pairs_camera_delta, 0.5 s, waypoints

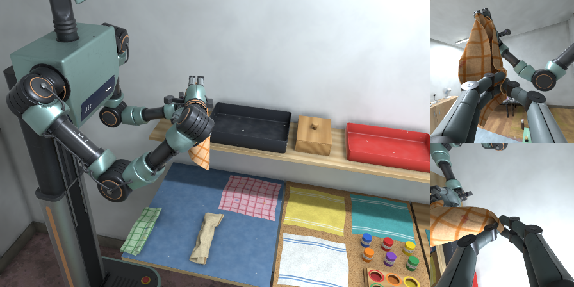R -57 -172 1118, -3 -54 84, 8 -84 -53, 0, tips 0 -7 146, 12 2 147, -12 1 147. L -103 -75 1278, 7 26 -96, -98 19 -2, 0, tips 0 5 146, 12 -4 147, -12 -4 147. Base. Camera 1975, 2 -82 -56

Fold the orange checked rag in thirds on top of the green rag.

R: position x=-13 y=+28 z=+2 rotation rx=+0.2 ry=+7.6 rz=+4.4 grip=+1 thumb thumb_x=+0 thumb_y=+18 thumb_z=-10 index index_x=+0 index_y=-14 index_z=-7 middle middle_x=+0 middle_y=-12 middle_z=-7 | L: position x=+4 y=-5 z=+14 rotation rx=+5.5 ry=+1.3 rz=-10.7 thumb thumb_x=+0 thumb_y=-18 thumb_z=-10 index index_x=+0 index_y=+15 index_z=-8 middle middle_x=+0 middle_y=+14 middle_z=-7 | base forward=+0 left=+0 turn_left=+0.0
